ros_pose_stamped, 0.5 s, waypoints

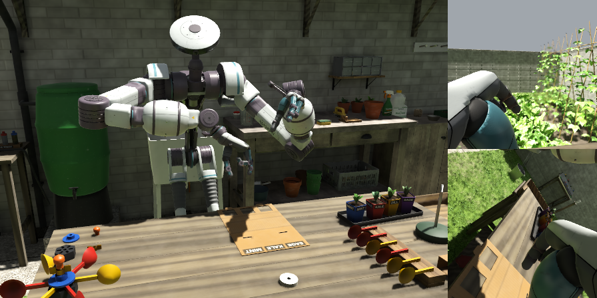R 598 81 997, 40 0 -92, 2 100 1, 40, tips 22 16 153, 22 97 154, 8 54 93. L 761 185 1231, 44 -59 -68, -88 -12 -46, 67, tips 22 3 154, 22 -115 155, 8 -55 92. Base. Camera 1944 -346 1502, -93 25 -28, 26 97 -1
right_pose: {position: {x: 0.5977, y: 0.0808, z: 0.9966}, orientation: {x: 0.009, y: 0.979, z: 0.004, w: 0.206}}
right_gripper: {position: 0.0398}
right_thumb: {thumb_x: 0.0215, thumb_y: 0.0157, thumb_z: 0.1530}
right_index: {index_x: 0.0219, index_y: 0.0974, index_z: 0.1544}
right_middle: {middle_x: 0.0080, middle_y: 0.0545, middle_z: 0.0928}
left_pose: {position: {x: 0.7611, y: 0.1853, z: 1.2313}, orientation: {x: 0.635, y: -0.660, z: 0.399, w: 0.049}}
left_gripper: {position: 0.0668}
left_thumb: {thumb_x: 0.0217, thumb_y: 0.0025, thumb_z: 0.1537}
left_index: {index_x: 0.0219, index_y: -0.1149, index_z: 0.1548}
left_middle: {middle_x: 0.0082, middle_y: -0.0546, middle_z: 0.0922}
base: {forward: 0.0000, left: 0.0000, turn_left: 0.000}

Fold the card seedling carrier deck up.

right_pose: {position: {x: 0.5986, y: 0.0799, z: 0.9701}, orientation: {x: 0.010, y: 0.978, z: 0.006, w: 0.210}}
right_gripper: {position: 0.0374}
right_thumb: {thumb_x: 0.0217, thumb_y: 0.0184, thumb_z: 0.1528}
right_index: {index_x: 0.0209, index_y: 0.0974, index_z: 0.1544}
right_middle: {middle_x: 0.0090, middle_y: 0.0545, middle_z: 0.0928}
left_pose: {position: {x: 0.7789, y: 0.1682, z: 1.1763}, orientation: {x: 0.519, y: -0.788, z: 0.328, w: 0.038}}
left_gripper: {position: 0.0679}
left_thumb: {thumb_x: 0.0216, thumb_y: 0.0022, thumb_z: 0.1533}
left_index: {index_x: 0.0218, index_y: -0.1179, index_z: 0.1546}
left_middle: {middle_x: 0.0082, middle_y: -0.0546, middle_z: 0.0932}
base: {forward: 0.0001, left: 0.0001, turn_left: 0.000}
